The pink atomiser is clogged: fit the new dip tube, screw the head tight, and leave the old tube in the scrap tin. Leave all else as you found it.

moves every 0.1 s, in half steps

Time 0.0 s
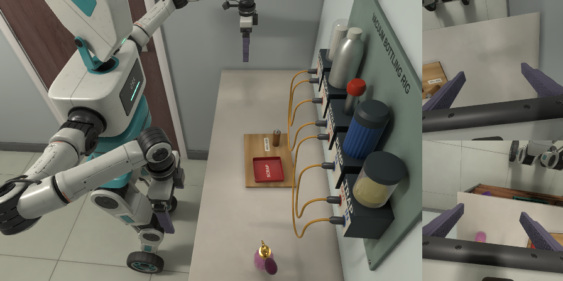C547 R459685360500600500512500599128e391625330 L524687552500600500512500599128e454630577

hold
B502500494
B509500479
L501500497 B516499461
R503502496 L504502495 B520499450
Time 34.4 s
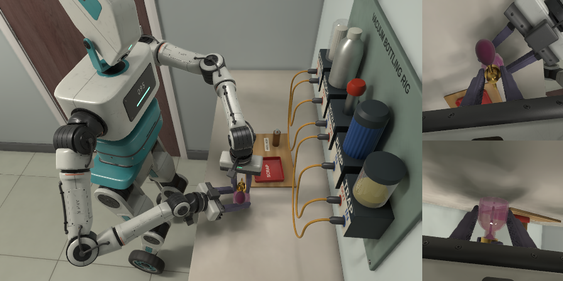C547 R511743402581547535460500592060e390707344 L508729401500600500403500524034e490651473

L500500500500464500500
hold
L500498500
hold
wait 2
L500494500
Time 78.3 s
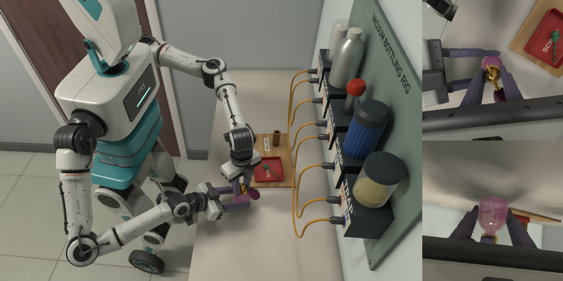C547 R511743402581547535460500592060e390707344 L508731401500600500587500549034e490656474

L500498500500610500500e500500500
L499498498500608500500
L499498498500608500500
L499498498500608500500e499494498
L500498500500608500500
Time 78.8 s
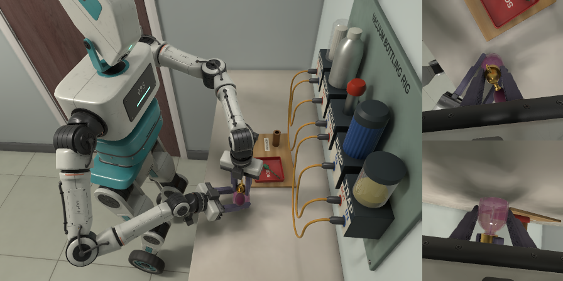C547 R511743402581547535460500592060e390707344 L508731401500600500587500451034e490656473

L500498500500608500500
L500498500500608500500
L500498500500606500500
L500498500500590500500e500494500
L500498500500570500516
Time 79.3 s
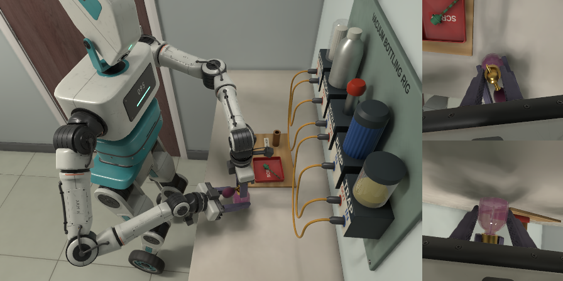C547 R511743402581547535460500592060e390707344 L508731401500600500520500402034e490657473

L499498498500540500500
hold
hold
hold
L501500502500500500500
L501500502
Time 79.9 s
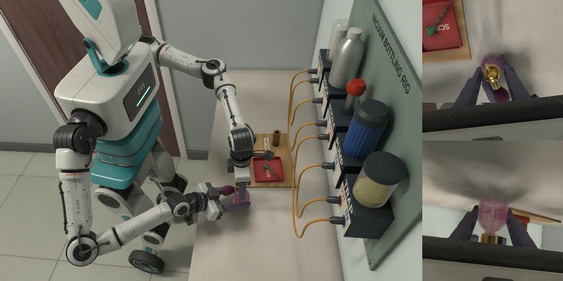C547 R511743402581547535460501592060e390707344 L508730401500600500502500400050e490656473

hold
hold
L500474500500496500500
L500446500500488500500
L498434501500468500500
L500440500500446500500
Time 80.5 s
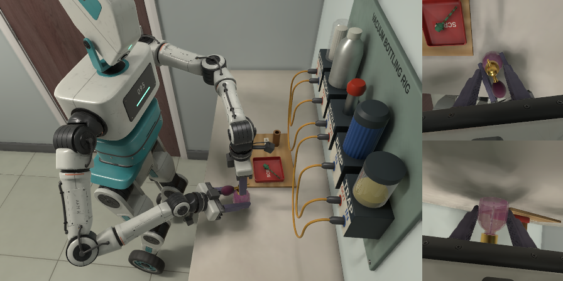C547 R511743402581547535460501592060e390707344 L508721401500600500514500401050e490652474

L501464502500422500500
L501488502500404500500e500490500
L500500500500394500500e499490498
L500500500500392500500
L500500500500394500500
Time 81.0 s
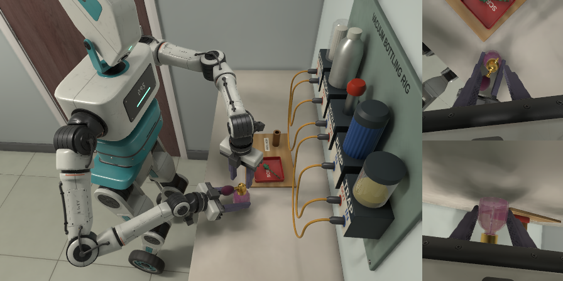C547 R511743402581547535460500592060e390707344 L508716401500600500585500448050e490648474

L500502500500394500500
L500502500500394500500e499494498
L500500500500394500500
L500498500500394500500
L500500500500394500500e499498498
